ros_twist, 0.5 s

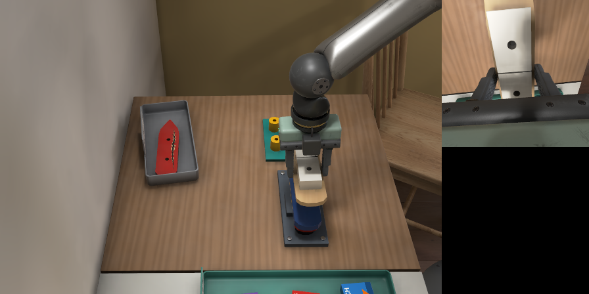R 591 67 141, -5 4 -100, -100 -1 5, 57. Base. Camera 743 828 929, 2 -72 -69, -100 -1 -2

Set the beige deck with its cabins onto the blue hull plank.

twist: {linear: {x: -0.001, y: 0.001, z: -0.028}, angular: {x: -0.01, y: -0.02, z: 0.00}}
gripper: {position: 0.047}
cmd_vel: {linear: {x: 0.000, y: 0.000}, angular: {z: 0.000}}
